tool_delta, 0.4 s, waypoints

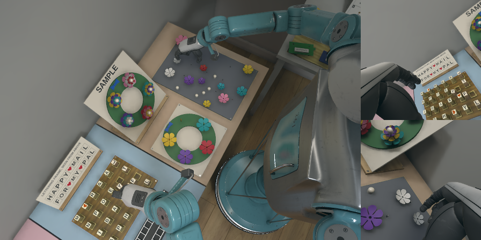R 12 1028 642, 0 100 -1, -99 0 17, 45, tips 15 5 124, 15 88 125, 6 44 74. L -116 789 68, 0 100 0, 97 0 -25, 96, tips 15 12 123, 21 -106 124, 4 -106 125. Base. Camera 1092, -2 94 34, 100 2 0

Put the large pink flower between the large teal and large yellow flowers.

R392545509499499509501t500500500i500500500m500500500 L500500500 B500500500
